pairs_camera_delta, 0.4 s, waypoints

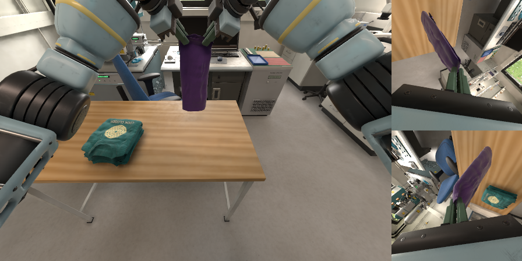R 35 -295 451, -48 13 87, 3 99 -13, 4. L -35 -294 442, 48 14 87, 3 -99 14, 4. Base. Head 0 45. Camera 516, 0 -71 -70

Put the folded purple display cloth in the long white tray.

R: position x=-1 y=+0 z=+0 rotation rx=-0.1 ry=+0.0 rz=+0.0 grip=-4 | L: position x=-1 y=+0 z=+1 rotation rx=+0.0 ry=+0.0 rz=+0.0 grip=+1 | base forward=+5 left=+53 turn_left=+0.0
